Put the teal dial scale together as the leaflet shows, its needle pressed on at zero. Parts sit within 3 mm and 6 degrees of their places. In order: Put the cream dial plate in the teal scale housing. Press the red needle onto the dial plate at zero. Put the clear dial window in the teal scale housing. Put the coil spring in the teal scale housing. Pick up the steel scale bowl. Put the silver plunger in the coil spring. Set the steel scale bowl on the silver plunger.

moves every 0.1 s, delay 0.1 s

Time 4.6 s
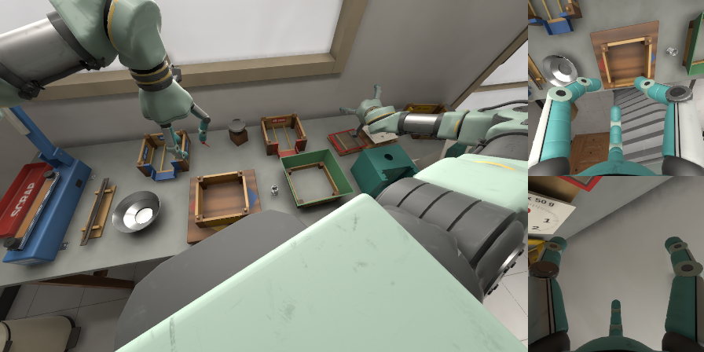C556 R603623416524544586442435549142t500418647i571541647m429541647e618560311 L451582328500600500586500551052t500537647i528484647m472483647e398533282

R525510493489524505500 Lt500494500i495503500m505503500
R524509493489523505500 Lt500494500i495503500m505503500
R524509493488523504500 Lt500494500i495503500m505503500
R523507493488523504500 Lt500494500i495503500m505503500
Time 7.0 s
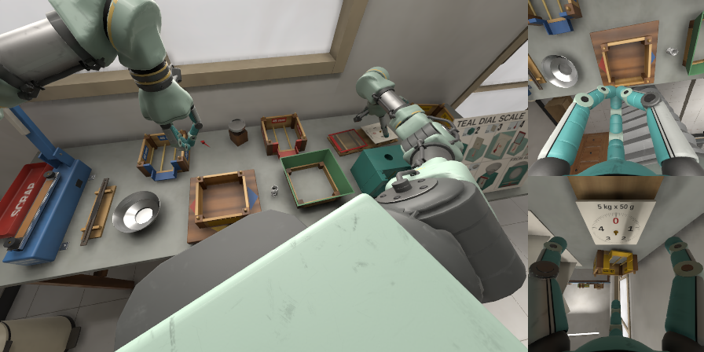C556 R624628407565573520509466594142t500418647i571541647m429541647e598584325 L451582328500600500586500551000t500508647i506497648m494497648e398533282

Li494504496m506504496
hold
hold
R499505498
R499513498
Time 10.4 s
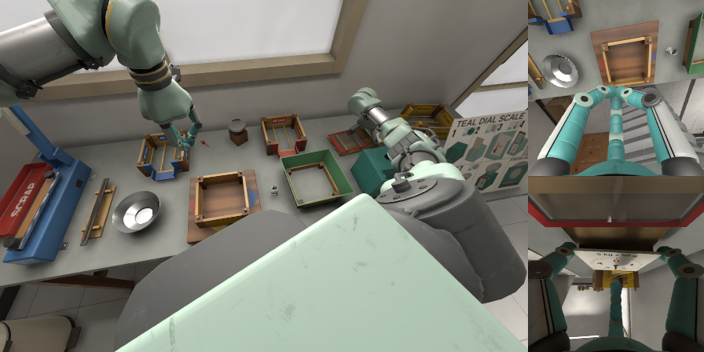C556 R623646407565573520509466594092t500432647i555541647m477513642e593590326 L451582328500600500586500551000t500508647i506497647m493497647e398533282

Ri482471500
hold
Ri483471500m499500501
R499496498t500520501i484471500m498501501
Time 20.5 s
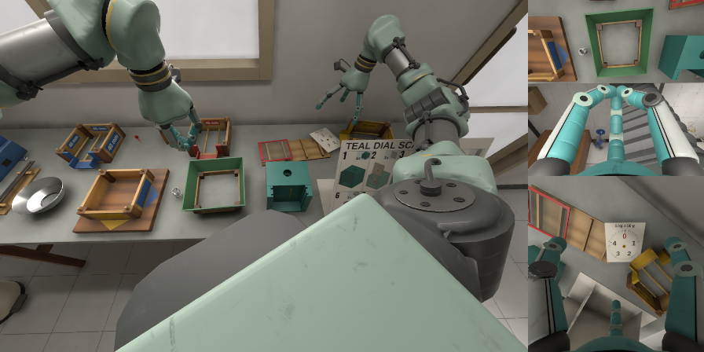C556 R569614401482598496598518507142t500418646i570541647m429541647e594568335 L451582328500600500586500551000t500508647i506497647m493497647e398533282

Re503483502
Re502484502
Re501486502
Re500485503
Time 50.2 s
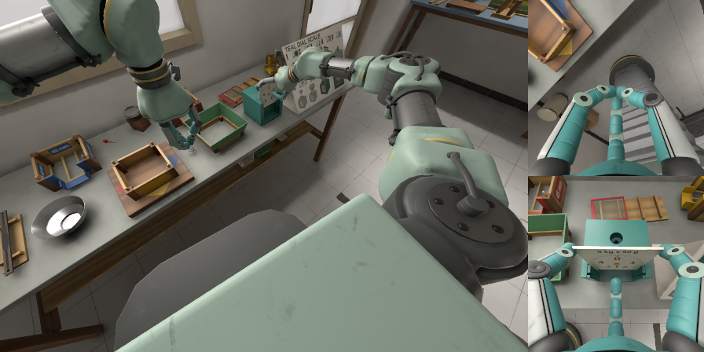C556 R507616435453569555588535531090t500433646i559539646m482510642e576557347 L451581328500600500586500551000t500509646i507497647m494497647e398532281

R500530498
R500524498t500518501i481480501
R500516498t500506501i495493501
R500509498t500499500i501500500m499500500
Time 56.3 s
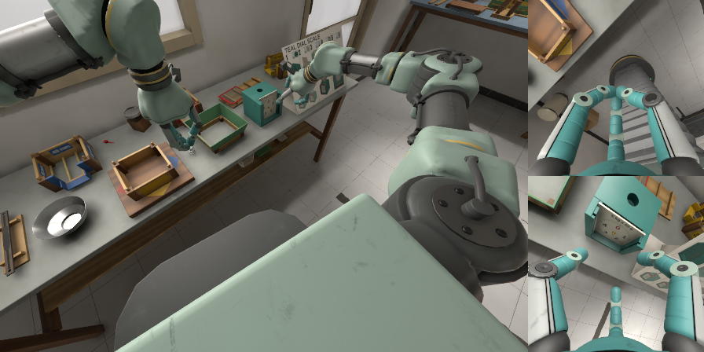C556 R523614422464581546574494567072t500448647i534520642m465520643e589553341 L451582328500600500586500551000t500508646i506497647m493497647e398532282

R520495485503480483500t500512494i490494493m510494492
R521495485503480484500t500512491i491495497m510495496
R520494485502479484500t500512488i495497499m509495499
R521494485501479484500t500511491i495497499m505497499
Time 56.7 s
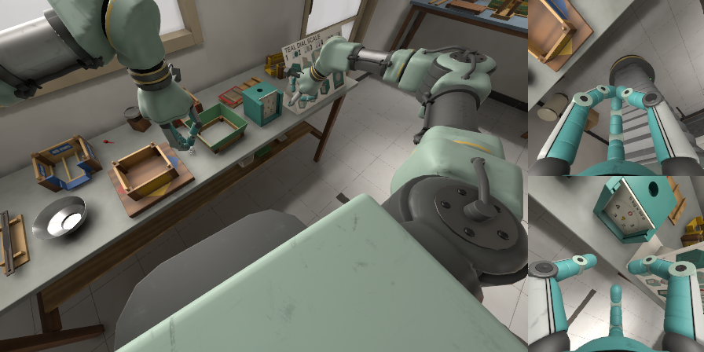C556 R530613418470586542555480581043t500463640i522513633m477513633e592552339 L451582328500600500586500551000t500508646i506497647m493497647e398532282

R520495485501479484500t500509495i496498500m504497499
R520495485501479485500t500507498i497498500
R520495485501479485500t500505500m502499500
R521495485500478486500t500505500 Lt500497498
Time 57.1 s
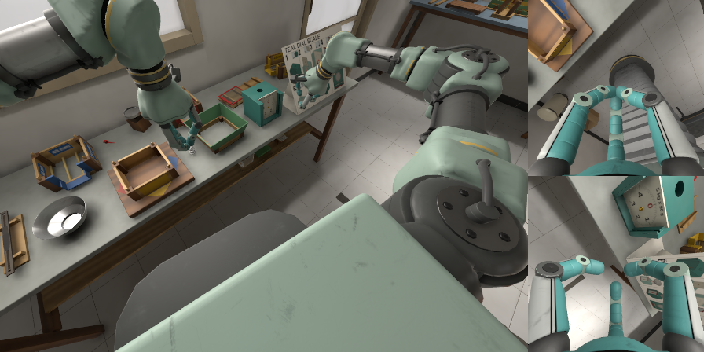C556 R537612414476590536530471591029t500474633i518510632m482510632e595550337 L451582328500600500586500551000t500508646i506497647m493497647e398532282

R520495485500478486500t500503500i499499500m501500500
R520495485499478486500t500505498i495497497m505497497
R520495485499478486500t500501499i498499499m502499499
R521495486498477486500t500505498i494497497m506497497 Lm505503498
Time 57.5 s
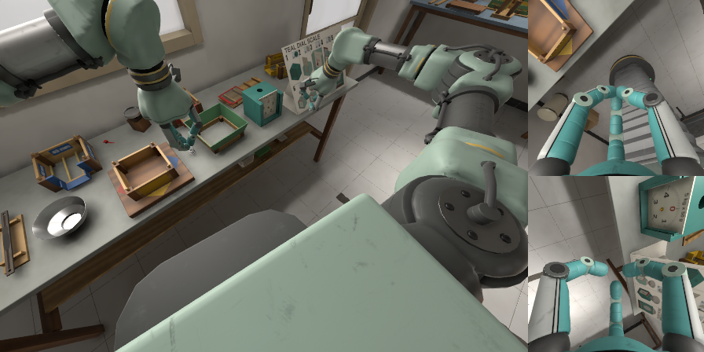C556 R543611409482593531503469595021t500480632i515509631m485509631e598550335 L451582328500600500586500551000t500509646i506497647m493497646e398532282

R520495485498477487500t500500501i503502502m497501502
R520495486498477488500i503502502m497502502
R520495485498477488500
R521495485497477488500
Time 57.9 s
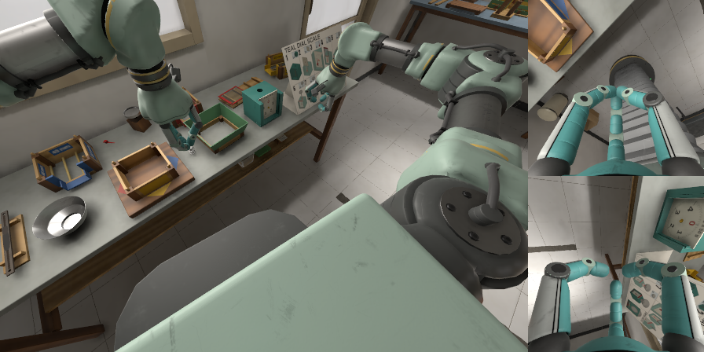C556 R550610405488596525475472593022t500480632i516509632m484509632e600549333 L451582328500600500586500551000t500509646i506497647m493497647e398533282

R520495485496477488500
R520495485496477489500
R520495485496476489500
R521495485496476490500
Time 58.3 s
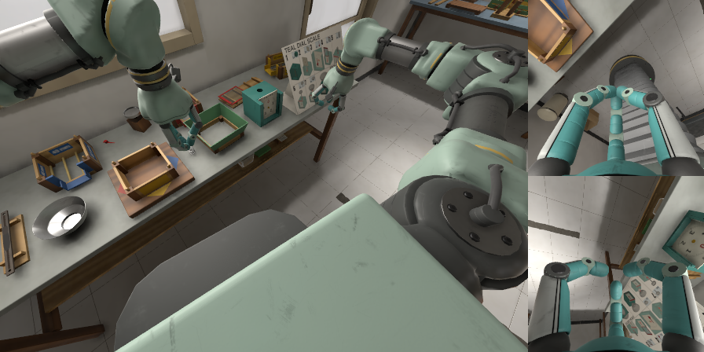C556 R557609400495598519449481584024t500480632i517510632m483510633e602549332 L451582328500600500586500551000t500509646i506497647m493497647e398533282

R520495486495476490500
R519495487495478491500e501496498
R516495488495481492500
R513496490496486494500
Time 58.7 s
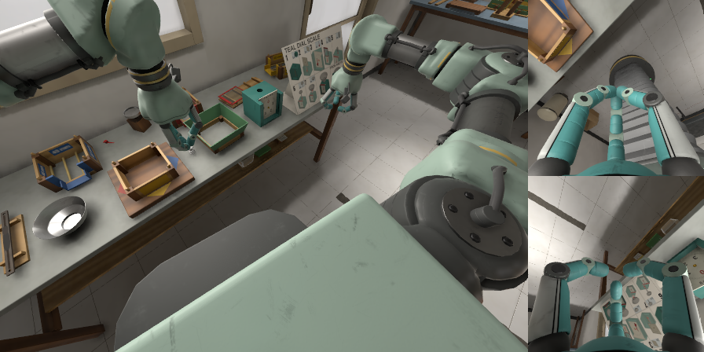C556 R563608396501599514427491568024t500480632i517510632m483510633e603549330 L451582328500600500586500551000t500509646i506497647m493497647e398533282

R509497492497490496500 Lt500496498
hold
R502498497499497499500
hold
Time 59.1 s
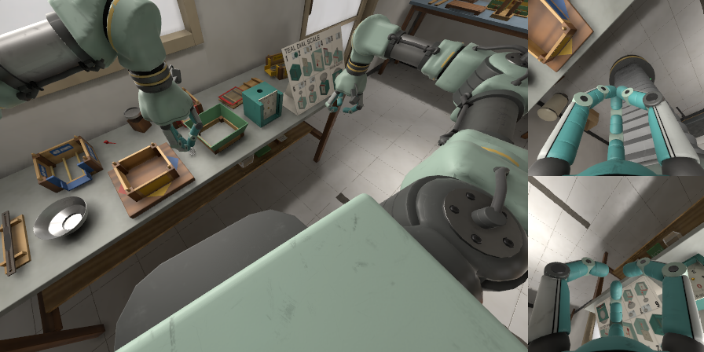C556 R567608394504599511420497560024t500480632i517510632m483510633e604548329 L451583328500600500586500551000t500509646i506497647m493497647e398533282

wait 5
R500498499
hold
hold
hold
hold
B502500505
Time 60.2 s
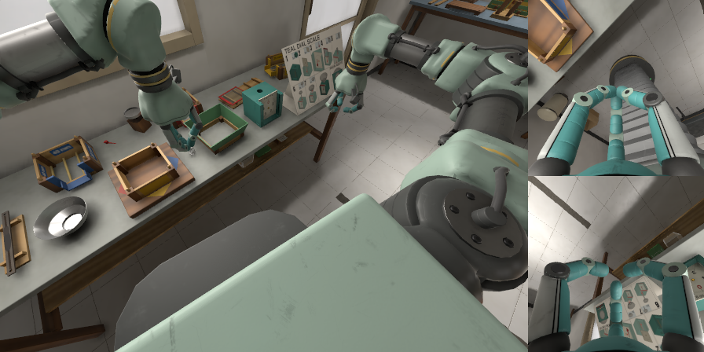C556 R567608394504599510420497559024t500480632i517510632m483510633e604548329 L451583328500600500586500551000t500509646i506497647m493497647e398533282

B506501513
B511503524
B515504533
B519505543
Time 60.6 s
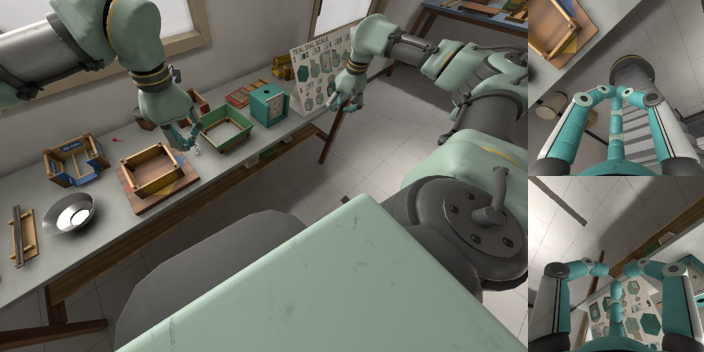C556 R566608395504599511420497559024t500480632i517510632m483510633e605548328 L450583328500600500586500551000t500509646i506497647m493497647e398533283

B523506552
B527507560
B530508566
Lt500495498 B532509572
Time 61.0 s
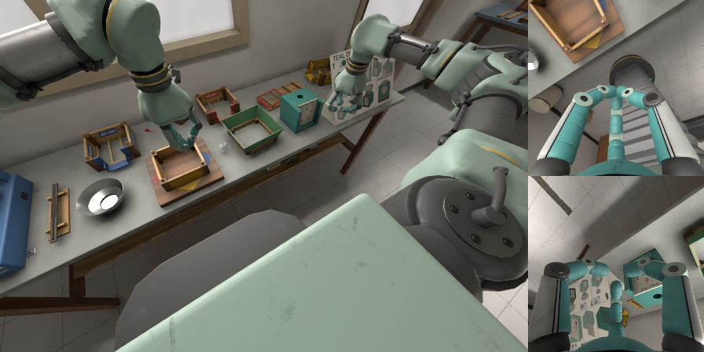C556 R566609395504599510420497559024t500480632i517510632m483510633e607548326 L450583328500600500586500551000t500509646i506497647m493497647e400533283

R499498499 B534510578
B536510582
B538510585
B538511586
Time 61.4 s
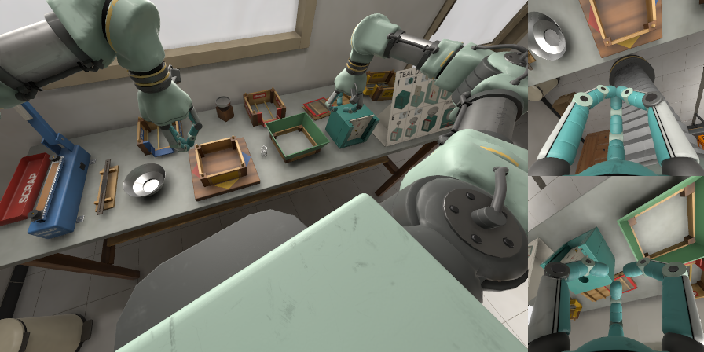C556 R566609395504599510420497559024t500480632i517510632m483510633e608548325 L450583328500600500586500551000t500508646i506497647m493497647e400533283

B538512587
B538511586
R499497496501500500500 B537511584
B536510581
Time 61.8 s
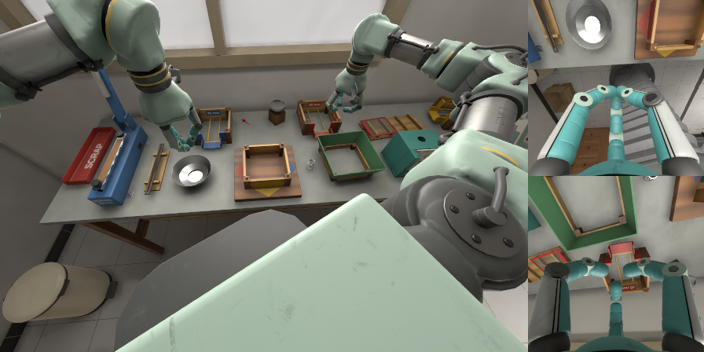C556 R567608394504599510420497559024t500480632i517510632m483510633e608548324 L451583328500600500586500551000t500508646i506497647m493497647e401533283

B534510576
B531508571
B528508564
B525507557
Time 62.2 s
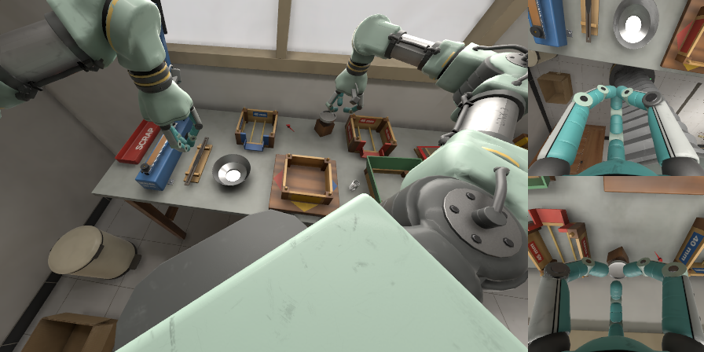C557 R567609394504599511420497559024t500480632i517510632m483510633e608548325 L451583327500600500586500551000t500508646i506497647m493497647e400533282

B522506549
B518504540
B513503530
B509502520
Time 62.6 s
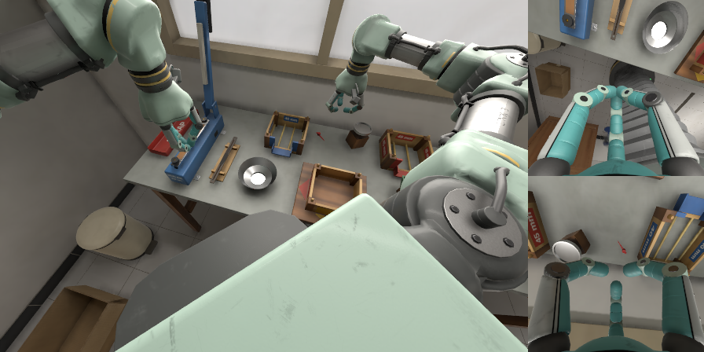C556 R567608394504599511420497559024t500480632i517510632m483510633e607548327 L451583328500600500586500551000t500508646i506497647m493497647e400533282

B505501510
hold
Li495502497
hold
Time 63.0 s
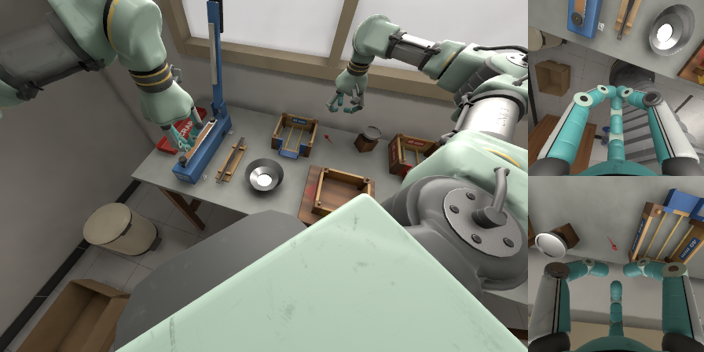C556 R567609394504599511420497559024t500480632i517510632m483510633e605548329 L451583328500600500586500551000t500508646i506497647m493497647e398533282

hold
hold
Lm505503497
hold
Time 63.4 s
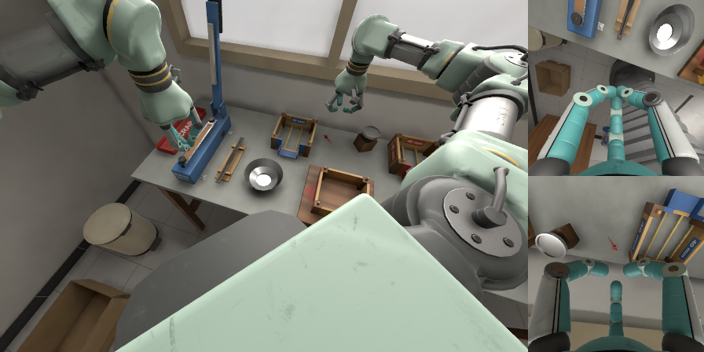C556 R567609395504599511420497559024t500480632i517510632m483510633e604548329 L451583328500600500586500551000t500508646i506497647m493497647e398533282

hold
hold
hold
hold
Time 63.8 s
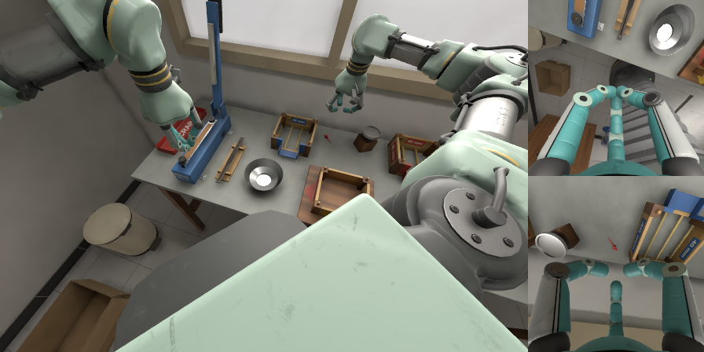C556 R567609394504599511420497559024t500480632i517510632m483510633e604548329 L451583328500600500586500551000t500508646i506497647m494497647e398533282

hold
R501503501
R502508504
R503519509
R504529513
R506540518 Lt500496498i496503497
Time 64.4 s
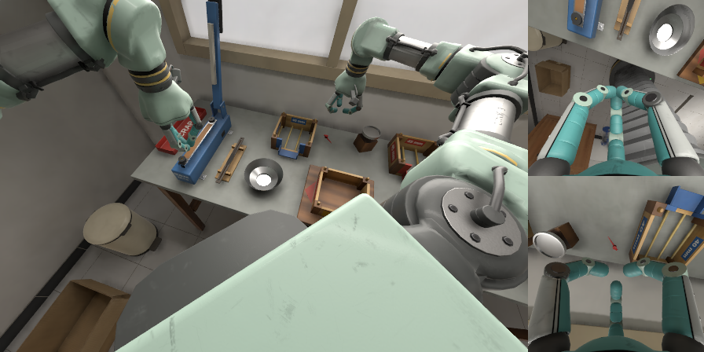C556 R567611396504599511420497559024t500480632i517510632m483510633e604549330 L451583328500600500586500551000t500508646i506497647m494497647e398533282

R507548520501499500500
R507553521
R507554520
R506551517
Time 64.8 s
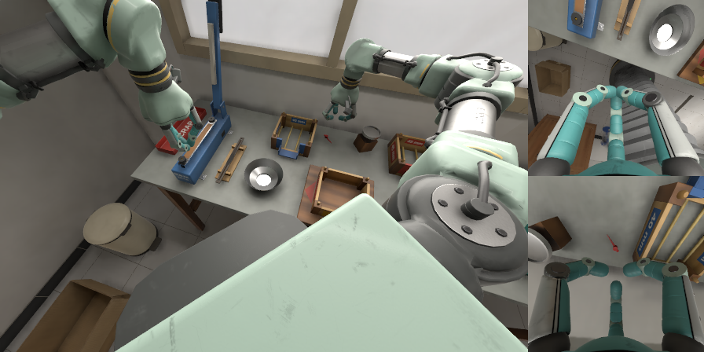C556 R569626402504599511419497559024t500480632i517510632m483510633e599553334 L451583328500600500586500551000t500508646i507497646m494497647e398533282

R505545514
R503535510 Li495502498
R502524506
R501513503
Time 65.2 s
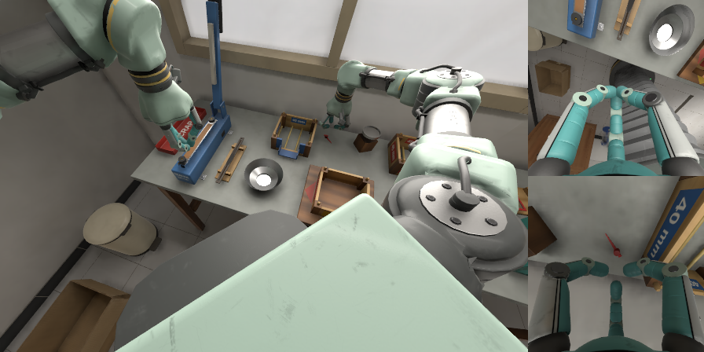C556 R571641408504599511419497559024t500480632i517510632m483510633e593560338 L451583328500600500586500551000t500508646i507497646m494497647e398533282

Lm504502497
hold
hold
Lt500497499
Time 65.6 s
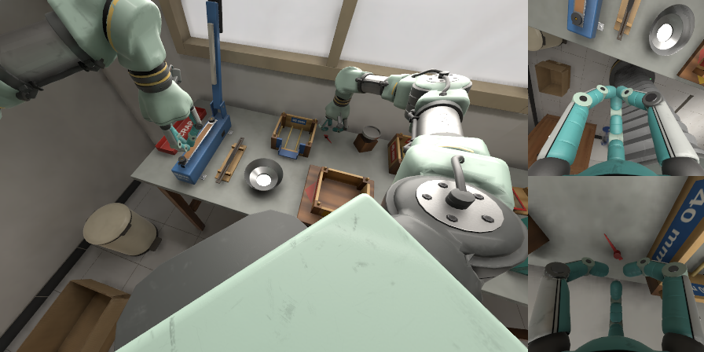C556 R571645409504599511419496559024t500480632i517510632m483510633e591562339 L451583328500600500586500551000t500508646i506496647m493496646e398533282

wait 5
R499504498
R499512498 Lm505503498
R499522498501500499500
R499528498 Lt500496498
R498527498
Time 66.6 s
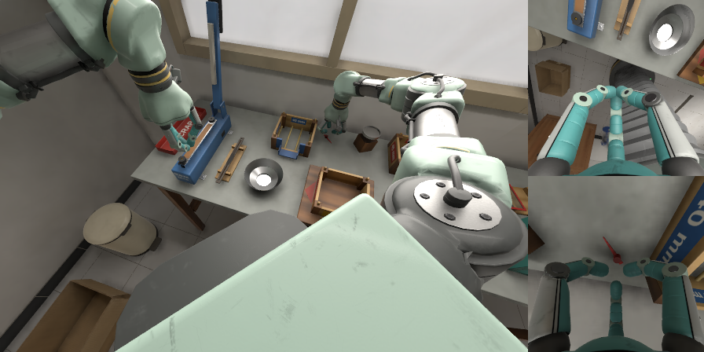C556 R571650409504599512419496559024t500480632i517510632m483510633e590563339 L451583328500600500586500551000t500508646i506496647m493496647e398533282

R499521499
R499512499
hold
hold
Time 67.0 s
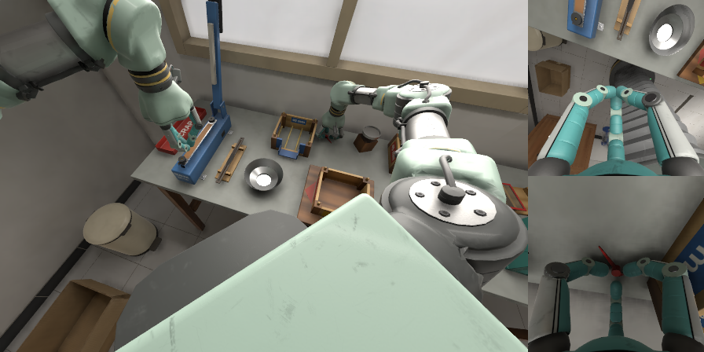C556 R571657409504599512419497559024t500480632i517510632m483510633e587567340 L451583328500600500586500551000t500508646i506496647m493496647e398533282

R500498498
Rt500505500i497498500m503498500
Ri496497500m504497500
Rt500505500i496497500m504497500
Rt500504500i496498500m504497500
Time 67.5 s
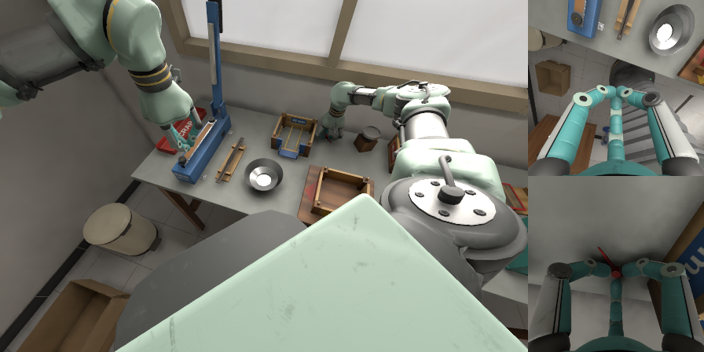C556 R571657409504599512419496559018t500484632i515509633m485509633e587568340 L451583328500600500586500551000t500508646i506496647m493496647e398533282

Rt500504500i495498500m504498500
Rt500504500i495498500m505498500
Rt500504500i498499500m505498500
Rt500501499i498498498m503499498
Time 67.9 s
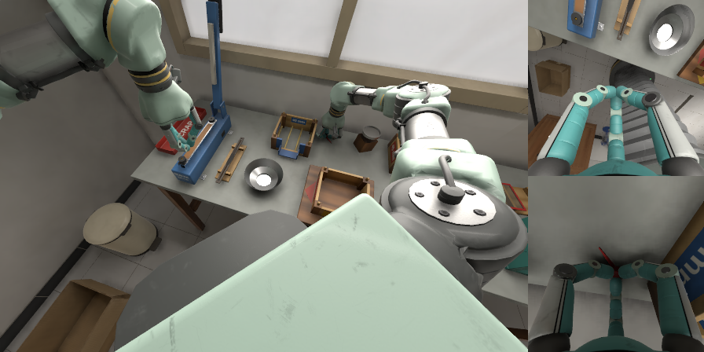C556 R571657409504599512419496559009t500488633i511506633m489506633e587568340 L451583328500600500586500551000t500508646i506496647m493496647e398533282

Rt500502497i495497495m505497495
hold
Rt500502498i497499497m503498497
Rt500502499i497499499
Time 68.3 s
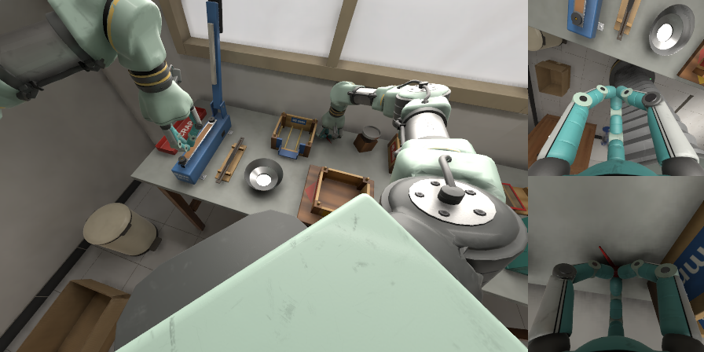C556 R571657409504599512419496559008t500488632i510506632m490506633e587568340 L451583328500600500586500551000t500508646i506496647m493496647e398533282

Rm503498498
hold
hold
hold
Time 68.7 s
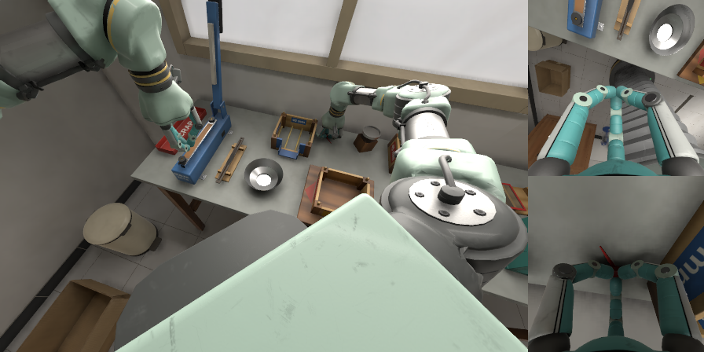C556 R571657409504599512419496559008t500488632i510506632m489506633e587568340 L451583328500600500586500551000t500508646i506496647m493496647e398533282

hold
Ri498498498m504498497
Ri497498498m504497497
Ri498498498
Ri498499499m503498498
Rm504498497
hold
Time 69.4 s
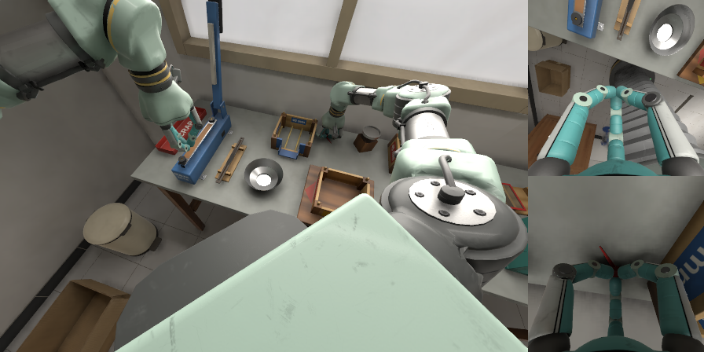C556 R571657409504599512419496559009t500488632i510506632m489505633e587568340 L451583328500600500586500551000t500508646i506496647m493496647e398533282

R500496498i498498499e496498503 L496501498
R500491498 L490505498500499500500
R500485498501498499500m503498498 L477513498500498500500
R501479497502496497500i497499498 L463522497500496500500
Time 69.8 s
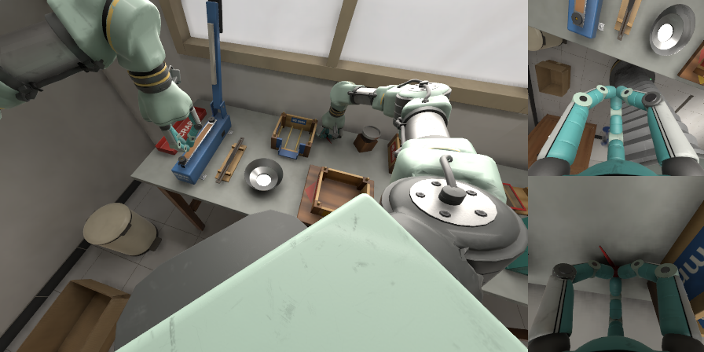C556 R571656409504599512419496559008t500488632i511506633m489506632e587567340 L450583328500600500586500552000t500508646i506496647m493496647e397533281

R501474497505492494500 L447532497500495500500i495503497
R501473495507487491500 L434540496500493500500
R501474495510483488500 L426546497500493500500
R500477494512479487500 L422548497500492500500
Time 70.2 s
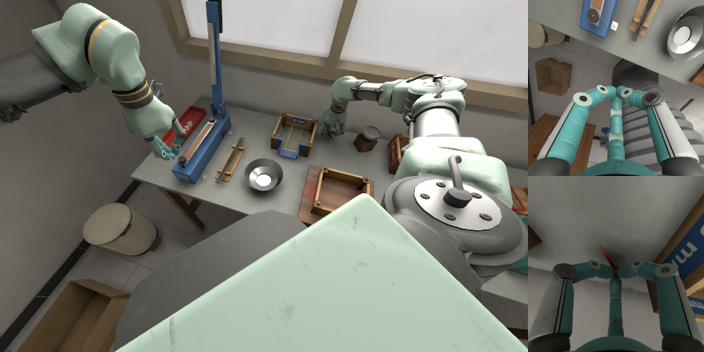C556 R572650408508598516415498553008t500488632i511506633m489505632e591563338 L436592328500600499583500556000t500508646i506496647m493496647e388539275

R497479494513477486500 L424547497501493500500
R494480493514476486500 L430544496501493501500e476530473
R491480493514475486500 L443536496501494501500
R488480492514475487500 L457527497
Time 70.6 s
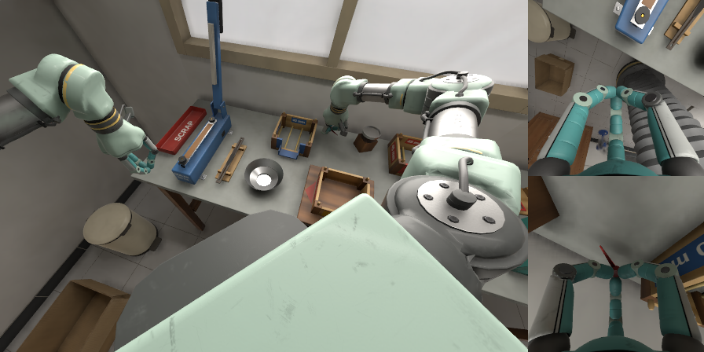C556 R572643408517593532405507531008t500488632i511506633m489505632e598559334 L412607327501600500578500562000t500508646i506496647m493496647e378548265

R485480491514475487500 L472516498500497500500
R483481491514475487500
R480481490515475487500
R477481489515475487500
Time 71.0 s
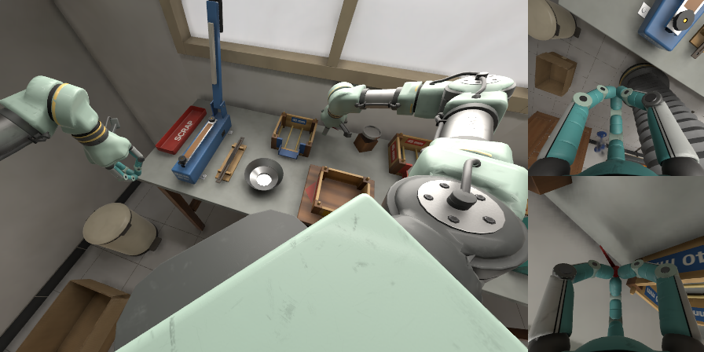C556 R568637406518584551402518506008t500488632i511506633m489505632e603558330 L401614327500600500575500566000t500508646i506496647m493496647e375553261

R474481488515475487500
R472482487514475486500
R470482487514475486500e502498499 Lm506503497
R468482486515475486500
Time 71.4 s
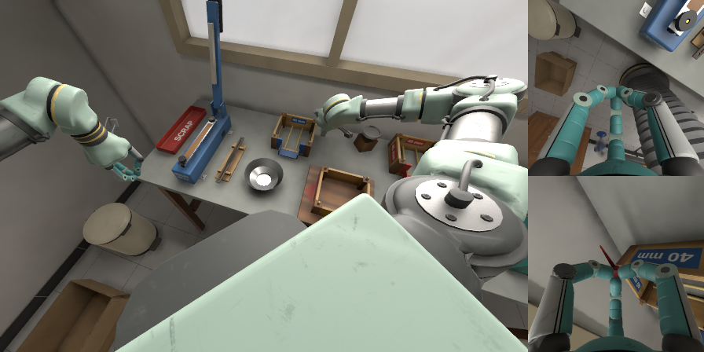C556 R560631404513572568407533483008t500488632i511506633m489505632e606558328 L401615327500600500575500566000t500508646i506496647m493496647e375553261

R465481485515475487500
R463482484515475487500 Lm505503497
R461483482515475487500
R459483481516476487500
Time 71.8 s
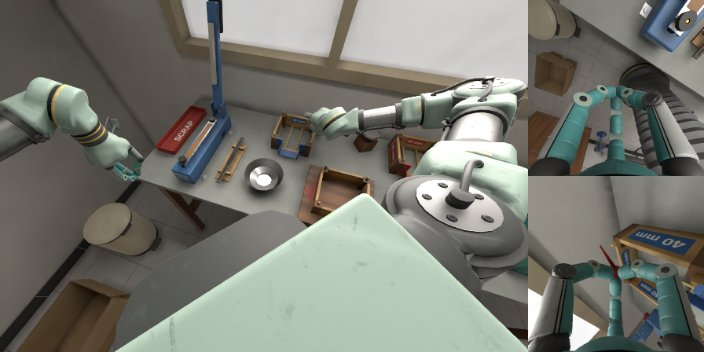C556 R549626400503559581421550466008t500488632i511506633m489505632e606558328 L401615327500600500575500566000t500508646i506496647m494496647e375553261

R457483479517476487500
R454483477517476487500
R452483475517476487500
R450484472517476488500
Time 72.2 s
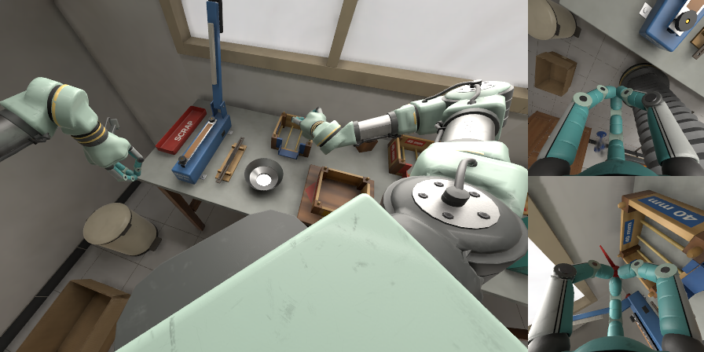C556 R536620394488544589440568458008t500488632i511506633m489505632e604561329 L401615327500600500575500566000t500508646i506496647m494497647e375553261

R448485470517476488500e482511513
R446487467518476488500e479512515
R444487466518476488500e476513516
R442488463519476488500e471514518
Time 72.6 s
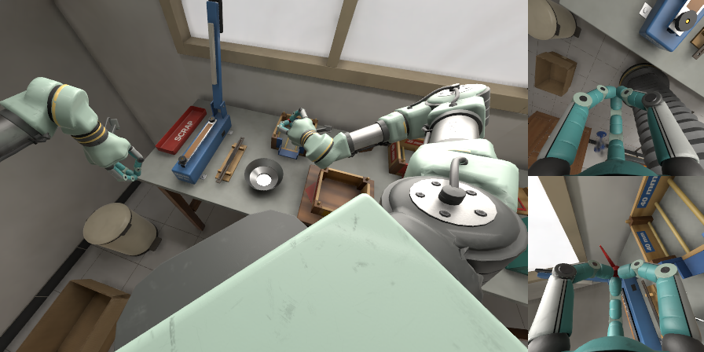C556 R519616386469531590461582458008t500488632i511506633m489505632e599564333 L401615327500600500575500566000t500508646i506496647m494497647e375553261

R441490460518476489500
R439491457518477489500
R438493455518477489500
R437495453519477489500e456517520
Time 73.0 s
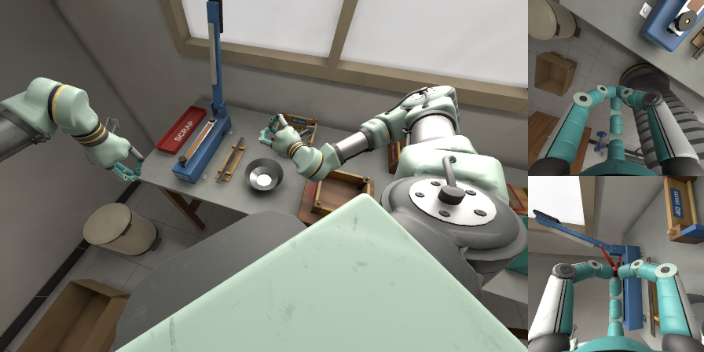C556 R500612374449519584482593469008t500488632i511506633m489505632e591569338 L401615327500600500575500566000t500508646i506496647m494497647e375553261

R437496451519476489500e452513520
R437497449519476488500e448510520
R438498447518476488500e445507519
R439500446518477488500e442507517
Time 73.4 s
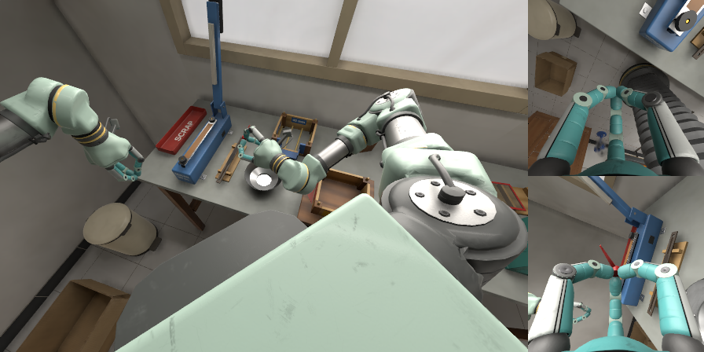C556 R479611358431510572500599486008t500488632i511506633m489505632e576574344 L401615327500600500575500566000t500508646i506496647m494497647e375553261

R441501445519477489500e440505515
R444502445519477489500
R447502444520477489500t500503498e446505507
R450503443520477489500t500502498m502498498
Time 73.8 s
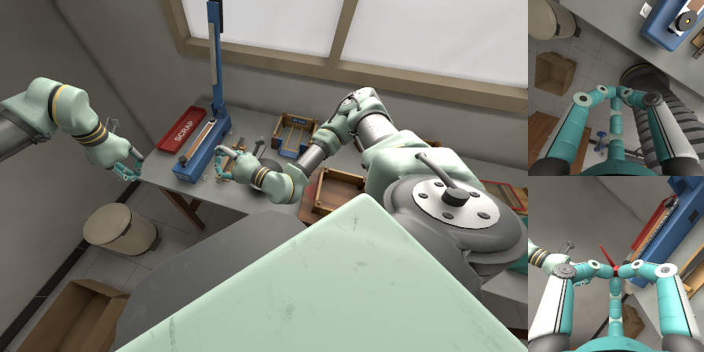C556 R460611341416507554514599509008t500488632i511506633m489505632e558577349 L401615327500600500575500566000t500508646i506496647m494497647e375553261

R455503445520478490500e452503502
R462503449518480491500e458503500
R470502458515484493500i498498499
R479501468511488495500
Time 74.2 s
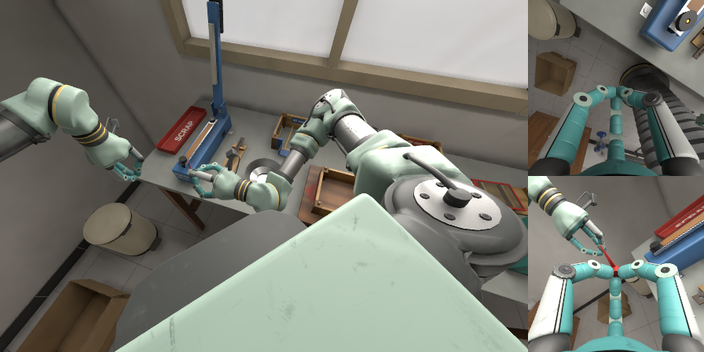C556 R445613324406508534520592534009t500488632i510506632m489505632e542578350 L401615327500600500575500566000t500508646i506496647m494497647e375553261

R487500480508492497500
R494500489
hold
hold
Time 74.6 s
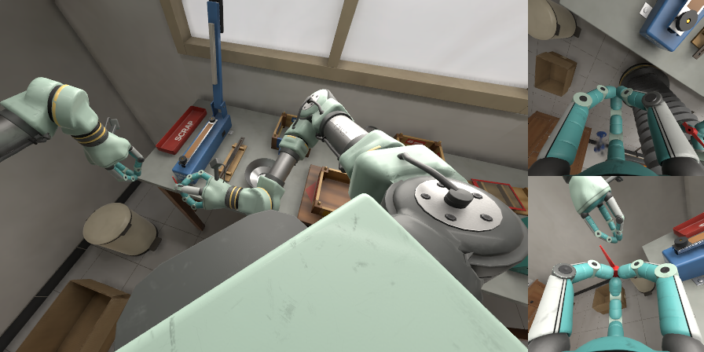C556 R439614315404509525520587545008t500487632i510506633m489505632e535578350 L401615327500600500575500566000t500508646i506496647m494497647e375553261

hold
hold
L500499499
Lm504503497
R501499500 L501499500
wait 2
Li496503498
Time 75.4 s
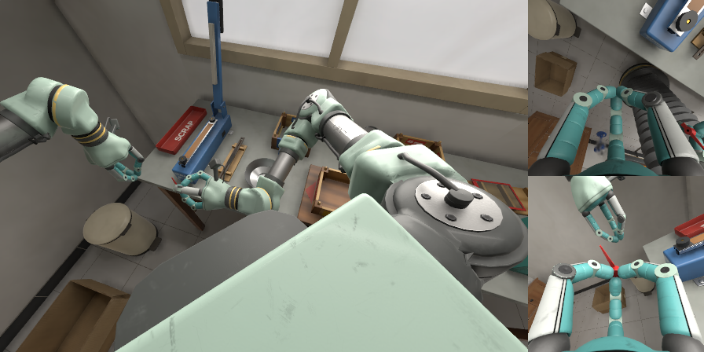C556 R439614315403509524520587546008t500487632i510506633m489505632e535578350 L401615327500600500575500566000t500508646i506496647m493497647e375553261

hold
hold
B499499497
B497496490
B493491478
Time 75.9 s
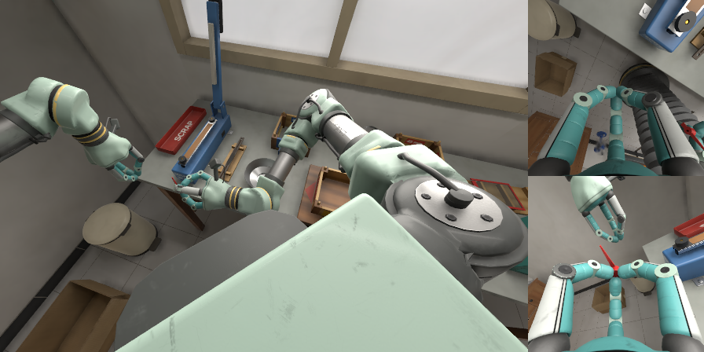C556 R439614315403509524520587546008t500487632i510506633m489505632e535578350 L401615327500600500575500566000t500508646i506496647m493497647e376553261

B488486466
B484481454
L505497499 B480477444
Lm505503498 B477474435
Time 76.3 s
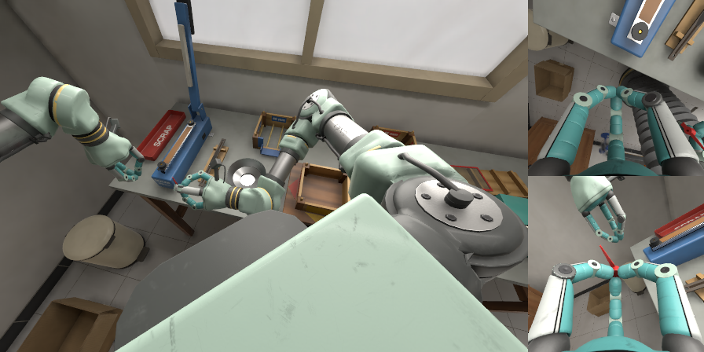C556 R440614315403509525520587546008t500487632i510506633m489505632e533578350 L402615327501600500575500566000t500508646i506496647m493497647e374553259

B474472428
B472470423
B471469419
B470468417
